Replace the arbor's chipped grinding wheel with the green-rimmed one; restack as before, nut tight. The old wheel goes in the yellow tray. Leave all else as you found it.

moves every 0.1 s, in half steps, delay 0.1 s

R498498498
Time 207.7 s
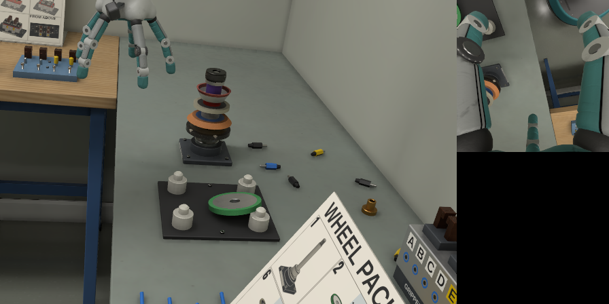C526 R463582497500600500447500585158t500410647i585472647m553573647r447573647l415472647e396452461

B502495500
B506483500
B511470500
B513463500
B512467500
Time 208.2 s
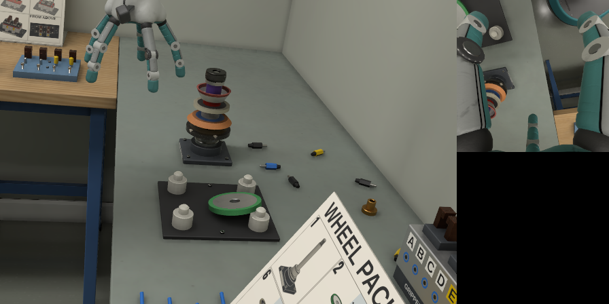C526 R473582490500600500447500585158t500410647i585472647m553573647r447573647l415472647e406452454

B507481500
hold
hold
hold
hold
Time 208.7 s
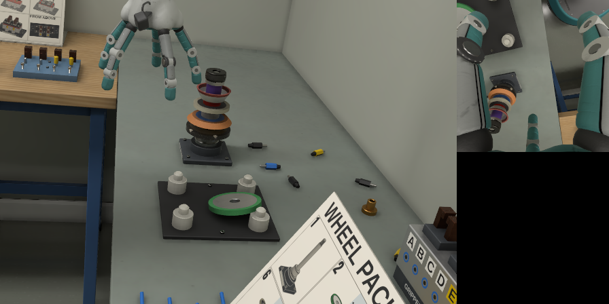C526 R476582488500600500447500585158t500410647i585472647m553573647r447573647l415472647e409451451

hold
hold
hold
hold
R506500496500502500500t500502500i498501500m499498500r501498500l502501500
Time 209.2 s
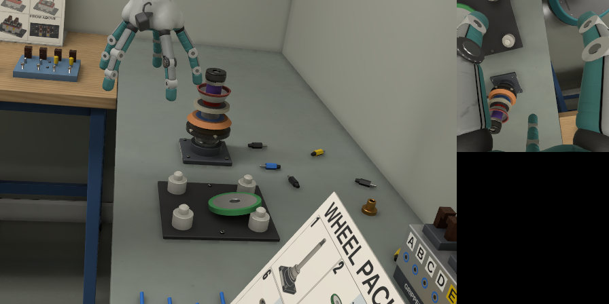C526 R476582487500600500447500585158t500410647i585472647m553573647r447573647l415472647e410452451

R518506493500504498500t500505500i495502500m497496500r503496500l505502500
R529516490498508498500t500508500i492503500m495493500r505493500l508503500
R537524488496512496500t500510500i491503500m494492500r506492500l509503500
R547534484496518494500t500510500i490503500m494492500r506492500l510503500
R553542483494522494500t500507500i490503500m494492500r506492500l510503500
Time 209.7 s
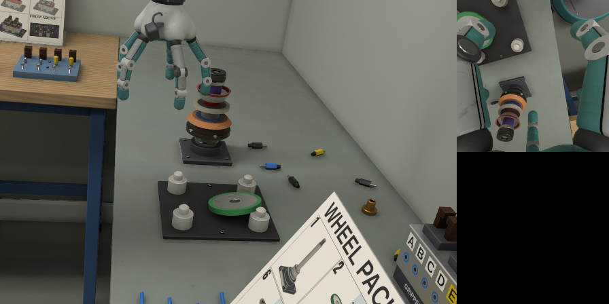C526 R485588485502600497455503589139t500423647i574476647m545563647r455563647l426476647e418455454

R557546483494526492500t500505500i490503500m494492500r506492500l510503500
R557546483495530490500t500505500i496501500m498497500r502497500l504501500
R557546483495532488500t500506500i496501500m498497500r502497500l504501500
R555548485495532486500t500501500i497501500m498497500r502497500l503501500
R555550485495530486500t500508500i481506499m488484499r512484499l519506499
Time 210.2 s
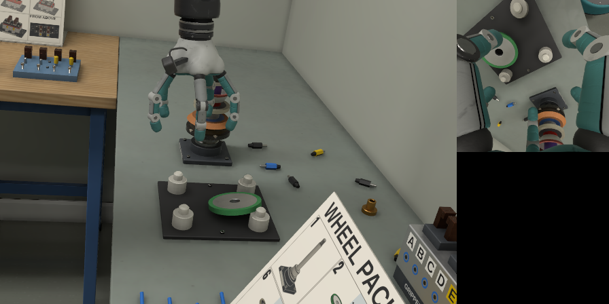C526 R502601481510599490483511598121t500431647i564479647m540555647r460555647l436479647e433464459

R555548483495528488500t500499500i499500500m499499500r501499500l501500500
R555546483497526488500t500502500i503499500m502502500r498502500l497499500
R553544485499524488500t500501500i507498500m504505500r496505500l493498500
R543538486499518490500t500502499m502502499r498502499
R535530490498512494500
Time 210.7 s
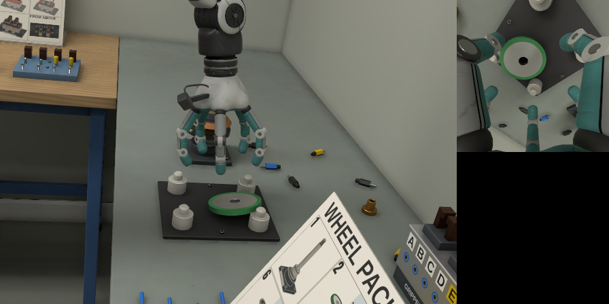C526 R516614477516597484507515599114t500434647i562480647m538552647r462552647l438480647e445475462

R524522493498508496500
R516514493500504496500i501500500m500501500r500501500l499500500
hold
R500500498
R498498500
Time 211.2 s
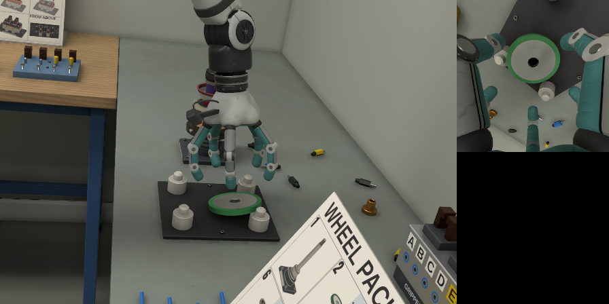C526 R521618475518597483512515598116t500434646i563480647m539553646r461553646l437480647e449478462

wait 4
R498496496
hold
R498498498
hold
hold
R502512496500498502500
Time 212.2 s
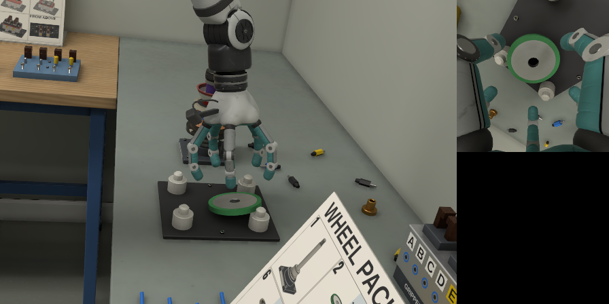C526 R521618475518597483511515598116t500434646i563480647m539554646r461554646l437480647e449478462

R506524494500496502500
R510534495502496502500
R510536495502494504500
R508534492
R506526494500498500500
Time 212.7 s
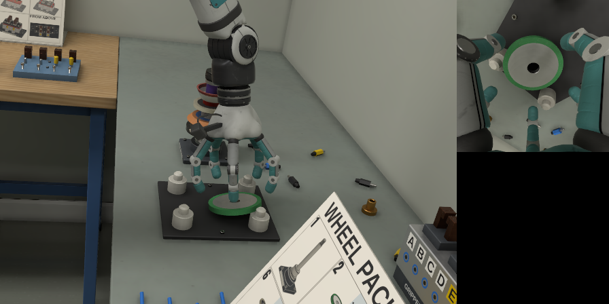C526 R523626474515598484507515599116t500434646i563480647m539554646r461554646l437480647e454485462

R502520494
R502518496
R502518496
R502516496
R500510496
